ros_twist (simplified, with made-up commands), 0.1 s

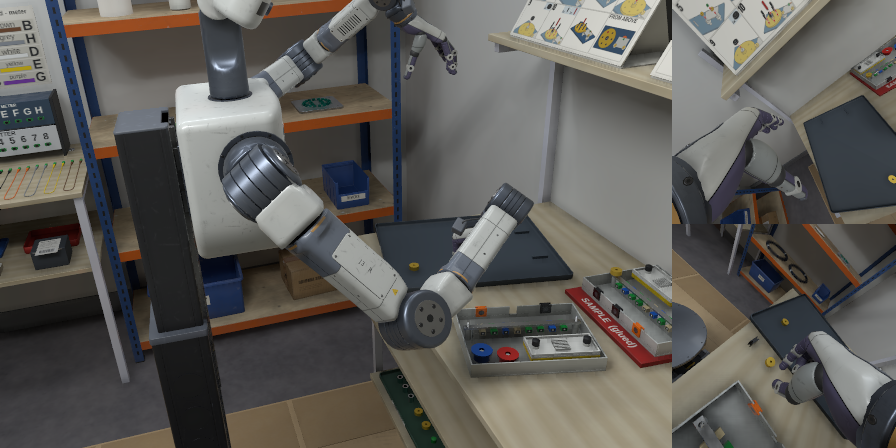R 506 -46 101, -1 0 -100, -20 98 0, 8, tips 15 30 124, 15 63 126, 7 44 74, -10 40 66, -21 39 59. L 552 296 464, 0 0 -100, -100 0 0, 96, tips 15 12 123, 21 -106 124, 4 -106 125, -13 -107 122, -28 -104 102. Base. Camera -9 -1138 814, 19 88 -44, 97 -23 -6

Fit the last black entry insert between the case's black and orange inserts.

right_twist: {linear: {x: -0.062, y: 0.055, z: -0.008}, angular: {x: 0.00, y: 0.01, z: -0.93}}
right_gripper: {position: 0.010}
right_thumb: {thumb_x: 0.000, thumb_y: 0.000, thumb_z: 0.000}
right_index: {index_x: 0.000, index_y: 0.000, index_z: 0.000}
right_middle: {middle_x: 0.000, middle_y: 0.000, middle_z: 0.000}
right_ring: {ring_x: 0.000, ring_y: 0.000, ring_z: 0.000}
right_little: {little_x: 0.000, little_y: 0.000, little_z: 0.000}
left_twist: {linear: {x: 0.000, y: 0.000, z: 0.000}, angular: {x: 0.00, y: 0.00, z: 0.00}}
left_gripper: {position: 0.096}
left_thumb: {thumb_x: 0.000, thumb_y: 0.000, thumb_z: 0.000}
left_index: {index_x: 0.000, index_y: 0.000, index_z: 0.000}
left_middle: {middle_x: 0.000, middle_y: 0.000, middle_z: 0.000}
left_ring: {ring_x: 0.000, ring_y: 0.000, ring_z: 0.000}
left_little: {little_x: 0.000, little_y: 0.000, little_z: 0.000}
cmd_vel: {linear: {x: 0.000, y: 0.000}, angular: {z: 0.00}}
